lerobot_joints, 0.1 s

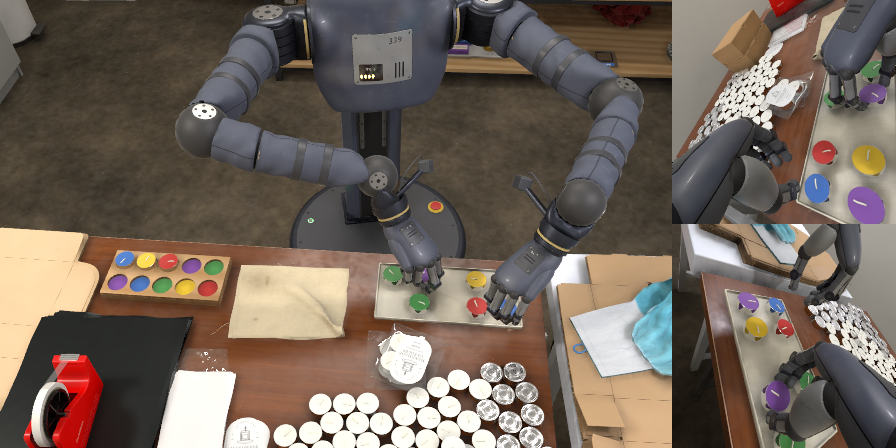R joints 95 25 -106 105 59 -53 60, 537 10 22, 0 0 -100, 84 54 0, 33, tips 15 21 125, 24 69 126, 6 70 125, -10 40 66, -21 39 60. L joints 81 36 -75 73 97 -64 -28, 646 140 71, 0 0 -100, -49 87 0, 23, tips 15 -29 124, 21 -66 125, 4 -68 125, -13 -68 121, -28 -70 109. Torso joints 518. Base. Camera 1263 -165 1032, -66 2 -76, 10 99 -5
{"right_j1.pos": 95.5, "right_j2.pos": 25.4, "right_j3.pos": -105.5, "right_j4.pos": 104.5, "right_j5.pos": 59.0, "right_j6.pos": -53.0, "right_j7.pos": 60.0, "right_grip.pos": 35, "right_thumb_x.pos": 14.6, "right_thumb_y.pos": 21.2, "right_thumb_z.pos": 124.8, "right_index_x.pos": 23.8, "right_index_y.pos": 69.3, "right_index_z.pos": 125.9, "right_middle_x.pos": 6.0, "right_middle_y.pos": 70.0, "right_middle_z.pos": 124.7, "right_ring_x.pos": -9.7, "right_ring_y.pos": 39.9, "right_ring_z.pos": 65.8, "right_little_x.pos": -21.0, "right_little_y.pos": 38.8, "right_little_z.pos": 59.6, "left_j1.pos": 80.9, "left_j2.pos": 35.8, "left_j3.pos": -74.6, "left_j4.pos": 73.1, "left_j5.pos": 96.5, "left_j6.pos": -63.9, "left_j7.pos": -27.8, "left_grip.pos": 24, "left_thumb_x.pos": 15.1, "left_thumb_y.pos": -28.8, "left_thumb_z.pos": 123.8, "left_index_x.pos": 20.9, "left_index_y.pos": -65.9, "left_index_z.pos": 124.7, "left_middle_x.pos": 3.9, "left_middle_y.pos": -68.0, "left_middle_z.pos": 124.7, "left_ring_x.pos": -12.7, "left_ring_y.pos": -67.8, "left_ring_z.pos": 121.4, "left_little_x.pos": -27.7, "left_little_y.pos": -69.7, "left_little_z.pos": 109.3, "t1.pos": 517.7, "forward.pos": 0.0, "left.pos": 0.0, "turn_left.pos": 0.0}

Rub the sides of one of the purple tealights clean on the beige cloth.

{"right_j1.pos": 95.5, "right_j2.pos": 25.5, "right_j3.pos": -105.5, "right_j4.pos": 104.5, "right_j5.pos": 59.1, "right_j6.pos": -53.0, "right_j7.pos": 59.9, "right_grip.pos": 16, "right_thumb_x.pos": 16.6, "right_thumb_y.pos": 35.9, "right_thumb_z.pos": 121.2, "right_index_x.pos": 22.7, "right_index_y.pos": 60.3, "right_index_z.pos": 123.4, "right_middle_x.pos": 6.0, "right_middle_y.pos": 65.3, "right_middle_z.pos": 123.3, "right_ring_x.pos": -9.7, "right_ring_y.pos": 40.4, "right_ring_z.pos": 63.4, "right_little_x.pos": -21.0, "right_little_y.pos": 39.2, "right_little_z.pos": 57.1, "left_j1.pos": 81.0, "left_j2.pos": 34.2, "left_j3.pos": -74.9, "left_j4.pos": 73.6, "left_j5.pos": 95.3, "left_j6.pos": -63.4, "left_j7.pos": -25.5, "left_grip.pos": 26, "left_thumb_x.pos": 15.0, "left_thumb_y.pos": -26.0, "left_thumb_z.pos": 124.1, "left_index_x.pos": 20.9, "left_index_y.pos": -67.6, "left_index_z.pos": 125.0, "left_middle_x.pos": 3.9, "left_middle_y.pos": -66.6, "left_middle_z.pos": 124.5, "left_ring_x.pos": -12.7, "left_ring_y.pos": -67.7, "left_ring_z.pos": 121.4, "left_little_x.pos": -27.7, "left_little_y.pos": -69.5, "left_little_z.pos": 109.3, "t1.pos": 517.7, "forward.pos": -0.1, "left.pos": 0.0, "turn_left.pos": 0.0}
